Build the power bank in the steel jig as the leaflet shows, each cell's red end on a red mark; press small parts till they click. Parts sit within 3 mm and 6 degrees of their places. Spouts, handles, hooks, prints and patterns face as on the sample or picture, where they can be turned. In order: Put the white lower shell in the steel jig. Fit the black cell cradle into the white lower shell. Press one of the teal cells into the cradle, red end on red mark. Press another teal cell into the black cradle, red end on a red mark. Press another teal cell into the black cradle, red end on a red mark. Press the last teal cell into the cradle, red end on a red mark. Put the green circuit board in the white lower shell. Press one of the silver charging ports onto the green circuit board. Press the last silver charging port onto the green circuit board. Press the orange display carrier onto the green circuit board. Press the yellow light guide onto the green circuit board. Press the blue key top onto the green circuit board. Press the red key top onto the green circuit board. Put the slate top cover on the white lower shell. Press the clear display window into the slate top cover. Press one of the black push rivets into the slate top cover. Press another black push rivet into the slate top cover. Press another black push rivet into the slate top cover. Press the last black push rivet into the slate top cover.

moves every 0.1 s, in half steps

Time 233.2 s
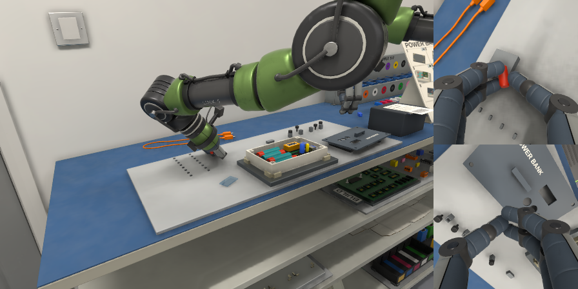C520 R588549439500600500497500400000t500494645i512504646m488503646e661503377 L491567421517564575572543446004t500511645i512490646m488489647e538502343

hold
hold
hold
hold
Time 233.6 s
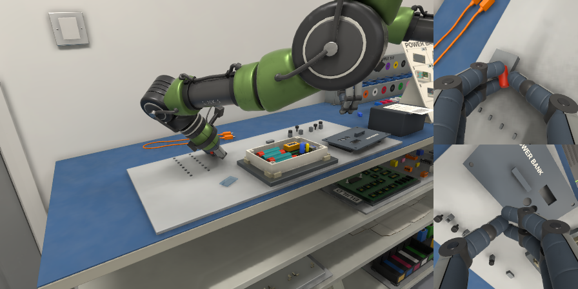C520 R588549439500600500497500400000t500494645i512504646m488503646e661503377 L491567421517564575572543446004t500510645i512490646m488489647e538502343

Lm500509497
hold
L500492500
L501482498
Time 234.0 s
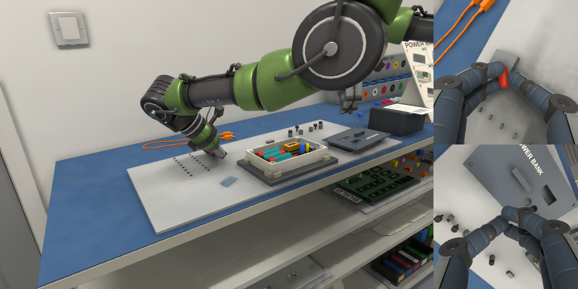C520 R588549439500600500497500400000t500494645i512504646m488503646e661503377 L490566421517564575572543446003t500510645i512491645m488489648e538502343

L501476498500504510500
L502480494498512523500i500501500m500509496
L501486491495522545500
L502492487490532566500t500494497i500499501
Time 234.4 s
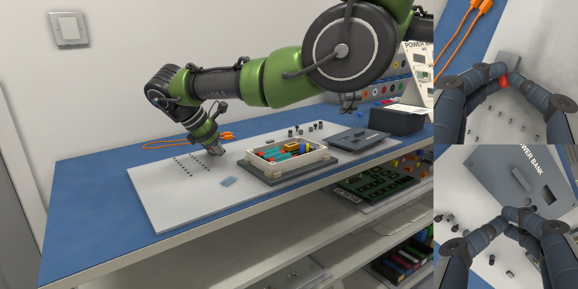C520 R588549439500600500497500400000t500494645i512504646m488503646e661503377 L490564420513568572561552440002t500510645i512493645m488489647e541502341

L504496483486542583500
L503496482482548592500
L501494481475554595500
L501494481472556593500
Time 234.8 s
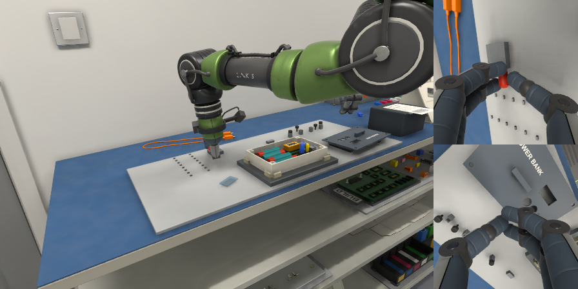C520 R588549439500600500497500400000t500494645i512504646m488503646e661503377 L490564417494577563511563424002t500510645i512493645m488489647e551503335

L501496481467556592500
L501498481464558590500
L501500481459558586500
L499506480454560583500
